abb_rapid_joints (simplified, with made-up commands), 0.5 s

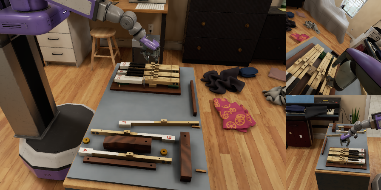R joints 3 71 14 6 -34 -6, 629 -1 151, 1 2 -100, 100 0 1, 14, tips 15 25 121, 15 70 123, 7 36 87, -8 32 78, -18 32 70. Torso joints 688. Base. Camera 697 -972 663, -9 79 -61, 99 12 0
MoveAbsJ [3.0,70.9,14.1,5.6,-33.7,-6.3], v10, fine, tool0;
g_MoveTo 13.6;
Set_thumb [14.9,24.5,121.4];
Set_index [14.8,70.1,122.9];
Set_middle [6.5,36.2,86.9];
Set_ring [-8.3,31.7,77.7];
Set_little [-18.1,32.4,69.6];
Set_torso [687.7];
Set_base [0.0,0.0,0.0];

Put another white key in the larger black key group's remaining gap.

MoveAbsJ [3.0,70.9,14.2,5.7,-33.7,-6.3], v300, fine, tool0;
g_MoveTo 13.4;
Set_thumb [15.1,24.4,121.7];
Set_index [14.8,69.6,122.9];
Set_middle [6.3,35.8,86.9];
Set_ring [-8.3,31.6,77.4];
Set_little [-18.1,32.4,70.7];
Set_base [-0.1,-116.5,-0.1];
